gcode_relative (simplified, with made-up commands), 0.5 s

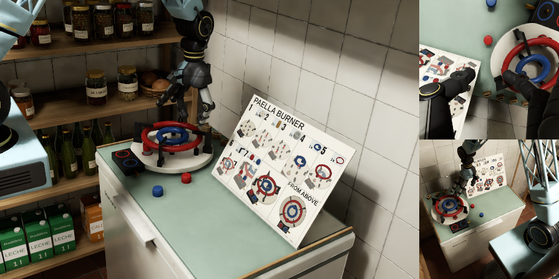R 653 99 1086, 0 -2 -100, -22 98 -2, 48, tips 0 -36 176, 30 123 159, 0 34 178, -30 122 159. Base. Camera 20 -906 1623, 51 73 -46, 83 -55 5

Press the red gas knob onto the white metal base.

G91 G1 X-16.1 Y-10.1 Z-57.3 A0.9 B0.1 C36.4 S47.8
